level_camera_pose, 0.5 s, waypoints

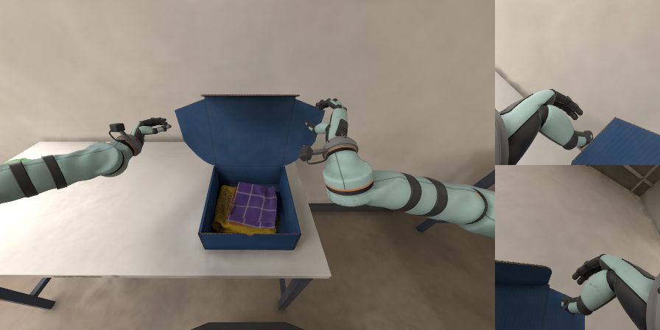R 173 188 405, -31 24 92, 53 -76 37, 35, tips 13 15 104, 18 63 105, 4 63 105. L -273 266 501, 79 7 61, 61 0 -79, 31, tips 13 -19 104, 17 -62 105, 4 -63 105. Base. Head 0 35. Camera 584, 0 67 75, 100 0 0
R543547351469524592553424537035t500500500i500500500m500500500 L432567375579507561561500421031t500500500i500500500m500500500 B500500500 E500500

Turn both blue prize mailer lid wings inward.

R559556355454520586571451550035 L433566376574506567568500426035t500503500i500499500m500499500 E500501
